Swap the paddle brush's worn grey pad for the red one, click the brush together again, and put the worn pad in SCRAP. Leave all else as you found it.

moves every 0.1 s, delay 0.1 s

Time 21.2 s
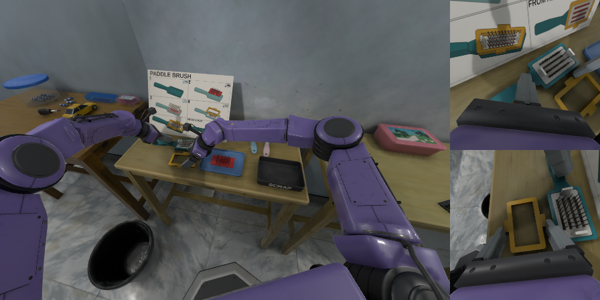C546 R460624358435576507510499599083e568561320 L436620386549575544565501424000e418546287 E488546

hold
hold
R498496503
R498490503
R499483503
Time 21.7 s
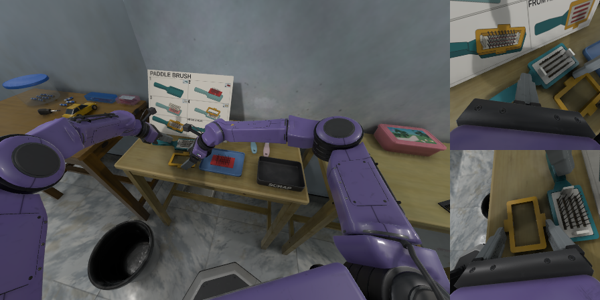C546 R460623358435576507510499599083e569560320 L436620386549575544565501424000e418546287 E488546

R499479504499500500496
R501477508
R503480515500500500480
R508489529500500501500
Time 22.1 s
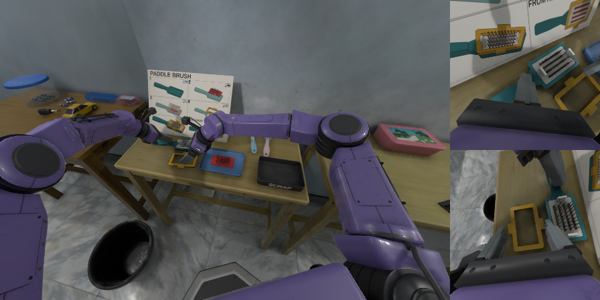C546 R460615358435576507510500599079e569558319 L436620386549575544565501424000e418546287 E488546

R512497541500500503482
R515504548499500503500
R514505547500501503493
R511505537500501502500
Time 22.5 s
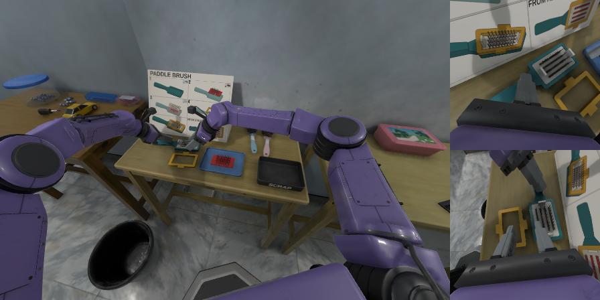C546 R464612370433574507510500599041e569561320 L436620386549575544565501424000e418546287 E488546

R507504526500500502500
R503504515
hold
hold
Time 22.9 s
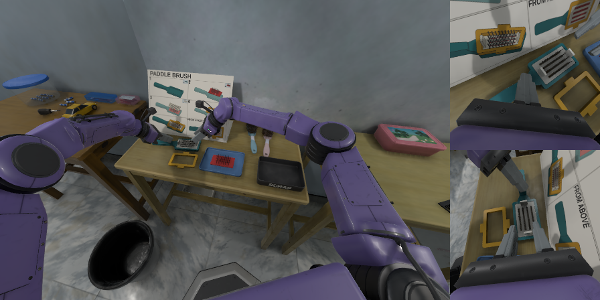C546 R468612381431572507510500599034e567566321 L436620386549575544565501424000e418546287 E488546

hold
hold
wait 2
R498508503499501500500
R497513503
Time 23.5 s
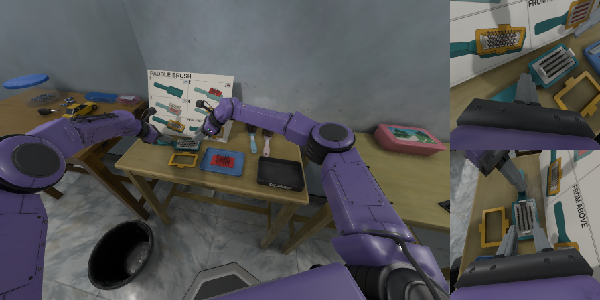C546 R468612381431572508510500599034e567566321 L436620386549575544565501424000e418546287 E488546

R496518503
R497519503
R498518503
R499516503
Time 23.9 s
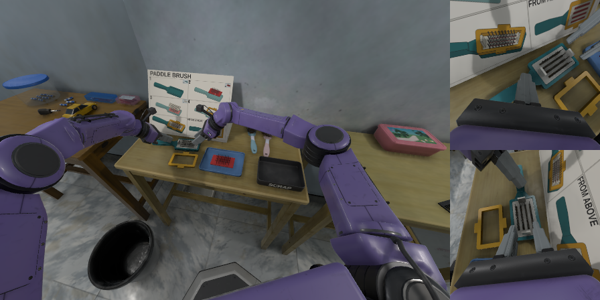C546 R467618381431572508511500599034e566568321 L436620386549575544565501424000e419546287 E488546

hold
hold
hold
R499504503500500500466
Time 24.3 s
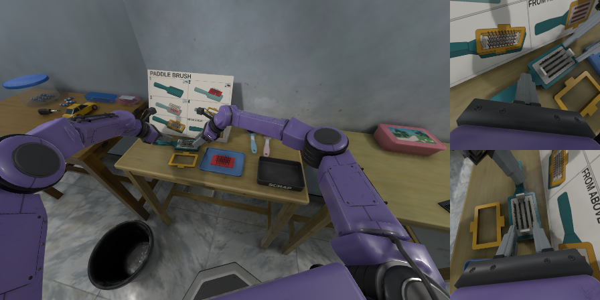C546 R467620381431572508511500599034e566570321 L436620386549575544565501424000e418546287 E488546

hold
hold
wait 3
R499495503e500492499
R499486503
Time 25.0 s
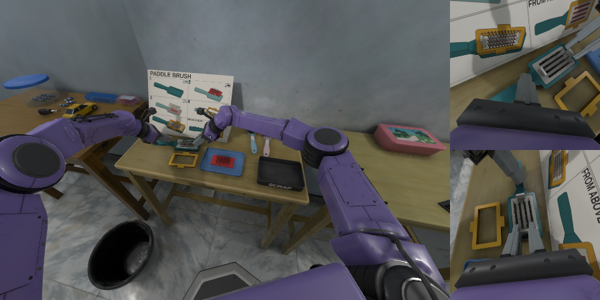C546 R467620381431572508511500599019e566569321 L436620386549575544565501424000e418546287 E488546

R498475503
R498473501
R498478491
R497486480
